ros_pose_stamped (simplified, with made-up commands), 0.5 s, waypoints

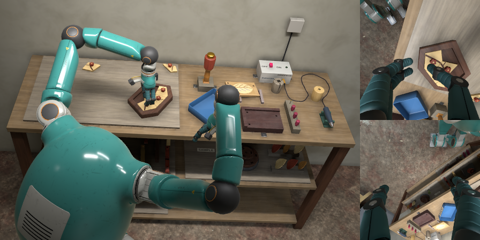R 290 -331 1113, 0 0 -100, 0 100 0, 126, tips 0 -75 146, 12 74 147, -12 74 147. L 484 101 928, 0 0 -100, 56 83 1, 29, tips 0 23 145, 12 -22 147, -12 -22 147. Base. Camera -587 -667 2190, 61 33 -72, 57 -82 9
right_pose: {position: {x: 0.2898, y: -0.3307, z: 1.1127}, orientation: {x: 0.001, y: 1.000, z: 0.000, w: 0.001}}
right_gripper: {position: 0.1261}
right_thumb: {thumb_x: 0.0000, thumb_y: -0.0749, thumb_z: 0.1456}
right_index: {index_x: 0.0115, index_y: 0.0736, index_z: 0.1467}
right_middle: {middle_x: -0.0115, middle_y: 0.0736, middle_z: 0.1467}
left_pose: {position: {x: 0.4836, y: 0.1009, z: 0.9280}, orientation: {x: 0.295, y: 0.955, z: 0.002, w: 0.001}}
left_gripper: {position: 0.0287}
left_thumb: {thumb_x: 0.0000, thumb_y: 0.0234, thumb_z: 0.1452}
left_index: {index_x: 0.0115, index_y: -0.0225, index_z: 0.1468}
left_middle: {middle_x: -0.0115, middle_y: -0.0222, middle_z: 0.1468}
base: {forward: 0.0000, left: 0.0000, turn_left: 0.000}

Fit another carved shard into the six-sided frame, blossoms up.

right_pose: {position: {x: 0.2898, y: -0.3308, z: 1.1127}, orientation: {x: 0.001, y: 1.000, z: 0.000, w: 0.001}}
left_pose: {position: {x: 0.4833, y: 0.1012, z: 0.9277}, orientation: {x: 0.296, y: 0.955, z: 0.002, w: -0.001}}
left_gripper: {position: 0.0291}
left_thumb: {thumb_x: 0.0000, thumb_y: 0.0244, thumb_z: 0.1452}
left_index: {index_x: 0.0115, index_y: -0.0226, index_z: 0.1468}
left_middle: {middle_x: -0.0115, middle_y: -0.0224, middle_z: 0.1468}
base: {forward: 0.0318, left: -0.0114, turn_left: -0.061}
